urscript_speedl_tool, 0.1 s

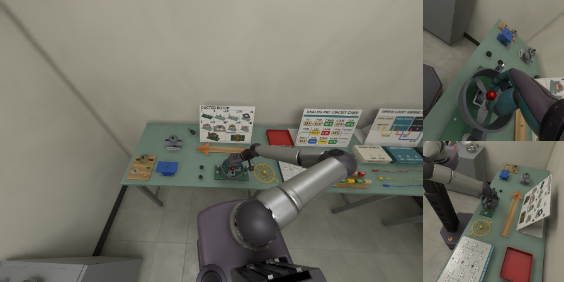R 140 858 441, 2 100 -1, -99 2 11, 30, tips 15 24 124, 23 69 125, 7 69 125, -10 41 65, -22 39 59. Base. Head -10 52. Camera 941, 0 79 62, 100 0 0

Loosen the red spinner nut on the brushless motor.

speedl(in_tool([0.008, 0.007, 0.002, -0.02, 0.04, 1.80]), a=5)
rq_move(176)
set_thumb([0.000, 0.000, 0.000])
set_index([0.000, 0.000, 0.000])
set_middle([0.000, 0.000, 0.000])
set_ring([0.000, 0.000, 0.000])
set_little([0.000, 0.000, 0.000])
set_base([0.000, 0.000, 0.00])
set_head([0.00, 0.00])
